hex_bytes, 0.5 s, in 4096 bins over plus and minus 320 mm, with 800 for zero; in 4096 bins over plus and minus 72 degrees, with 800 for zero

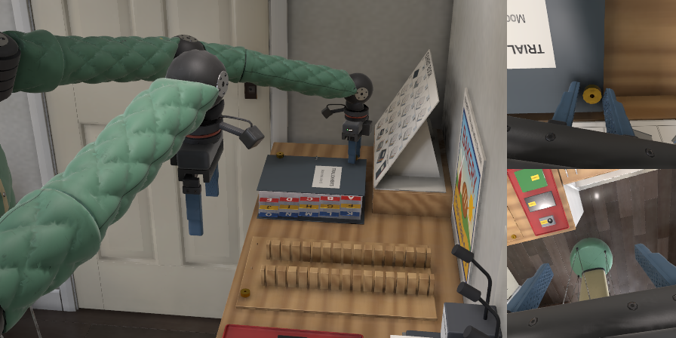R -90 594 1034, 0 100 0, -15 0 -99, 110. L 269 988 2000, 0 100 0, 40 0 92, 32. Base. Camera 1081, -1 46 89, 100 2 0

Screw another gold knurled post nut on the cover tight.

8008008008008008000008038027FD7F37FFC6FFF2800800800
